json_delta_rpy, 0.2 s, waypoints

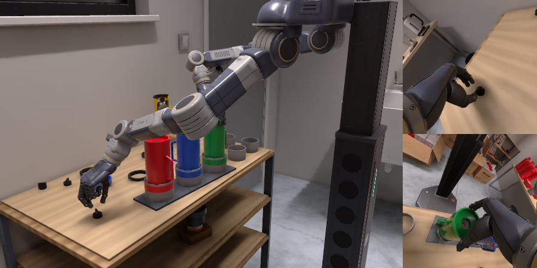R 418 15 233, 2 -1 -100, -94 35 -3, 96, tips 15 -11 123, 23 101 126, 6 105 125, -10 40 66, -21 39 59. L 521 521 67, 0 0 -100, -42 -91 0, 24, tips 15 -27 124, 24 -66 125, 6 -66 126, -10 -40 66, -21 -39 60. Base. Camera -345 1141 615, 56 -77 -31, -81 -59 -1

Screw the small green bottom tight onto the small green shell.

{"right": {"position": {"x": 0.4, "y": -0.7, "z": -0.9}, "grip": 0.94, "thumb": {"thumb_x": -0.1, "thumb_y": 2.7, "thumb_z": 1.2}, "index": {"index_x": -0.1, "index_y": 2.7, "index_z": -1.1}, "middle": {"middle_x": 0.0, "middle_y": -8.6, "middle_z": 0.0}, "little": {"little_x": 0.5, "little_y": -0.2, "little_z": -0.5}}, "left": {"position": {"x": 0.0, "y": -0.4, "z": 0.5}, "thumb": {"thumb_x": -0.1, "thumb_y": 0.1, "thumb_z": 0.0}, "index": {"index_x": -0.1, "index_y": 0.2, "index_z": 0.2}, "middle": {"middle_x": 0.0, "middle_y": -0.4, "middle_z": 0.1}, "ring": {"ring_x": 0.2, "ring_y": 0.0, "ring_z": -0.3}, "little": {"little_x": -0.5, "little_y": -0.1, "little_z": 0.1}}, "base": {"forward": 0.1, "left": 0.2, "turn_left": 0.0}}
